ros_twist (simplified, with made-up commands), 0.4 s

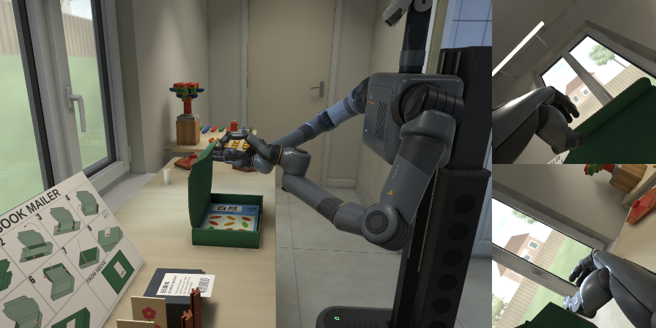R 661 -250 902, 72 66 22, 68 -73 -4, 28, tips 17 24 124, 25 69 125, 6 69 124, -15 69 121. L 580 23 978, 92 1 -38, -39 1 -92, 28, tips 17 -25 124, 26 -69 124, 6 -69 125, -15 -69 121. Base. Camera 467 1025 1242, 5 -96 -29, -100 -6 1

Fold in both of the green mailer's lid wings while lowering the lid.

right_twist: {linear: {x: 0.000, y: 0.000, z: 0.000}, angular: {x: 0.00, y: 0.00, z: 0.00}}
right_gripper: {position: 0.028}
right_thumb: {thumb_x: 0.000, thumb_y: 0.000, thumb_z: 0.000}
right_index: {index_x: 0.000, index_y: 0.000, index_z: 0.000}
right_middle: {middle_x: 0.000, middle_y: 0.000, middle_z: 0.000}
right_ring: {ring_x: 0.000, ring_y: 0.000, ring_z: 0.000}
left_twist: {linear: {x: -0.016, y: 0.031, z: -0.014}, angular: {x: -0.03, y: 0.67, z: -0.08}}
left_gripper: {position: 0.028}
left_thumb: {thumb_x: 0.000, thumb_y: 0.000, thumb_z: 0.000}
left_index: {index_x: 0.000, index_y: 0.000, index_z: 0.000}
left_middle: {middle_x: 0.000, middle_y: 0.000, middle_z: 0.000}
left_ring: {ring_x: 0.000, ring_y: 0.000, ring_z: 0.000}
cmd_vel: {linear: {x: 0.000, y: 0.000}, angular: {z: 0.000}}
